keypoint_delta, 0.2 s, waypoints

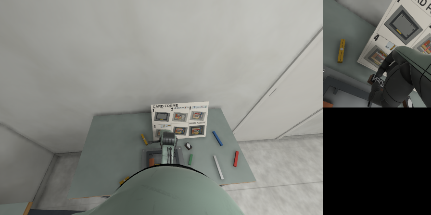R 9 842 376, -5 99 -16, 5 16 99, 7, tips 22 37 129, 24 71 131, 8 54 76, -13 51 67. Base. Head 10 50. Camera 939, 0 77 64, 100 0 0

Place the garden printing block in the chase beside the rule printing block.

R484508495504497495499497481t501507497i501494497m500500501r500500500 B500500500
